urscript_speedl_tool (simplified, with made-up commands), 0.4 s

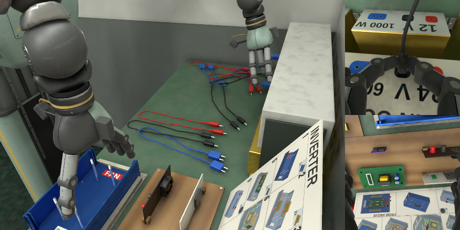R -158 352 338, 0 100 0, 42 0 91, 126, tips 0 -75 145, 23 74 147, 0 74 147, -23 74 147. L 280 411 811, 28 93 -22, 47 7 88, 7, tips 0 13 144, 23 -77 145, 0 -12 146, -23 -77 145. Base. Camera 567, -4 57 82, 100 7 0

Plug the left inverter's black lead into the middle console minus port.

right: speedl(in_tool([0.001, 0.000, 0.000, 0.00, 0.00, 0.00]), a=5)
right: rq_move(0)
right: set_thumb([0.000, 0.000, 0.000])
right: set_index([0.000, 0.000, 0.000])
right: set_middle([0.000, 0.000, 0.000])
right: set_ring([0.000, 0.000, 0.000])
left: speedl(in_tool([0.000, 0.000, 0.000, 0.00, 0.00, 0.00]), a=5)
left: rq_move(235)
left: set_thumb([0.000, 0.066, 0.031])
left: set_index([0.000, 0.000, 0.000])
left: set_middle([0.000, -0.096, 0.061])
left: set_ring([0.000, 0.000, 0.000])
set_base([-0.001, 0.000, 0.002])
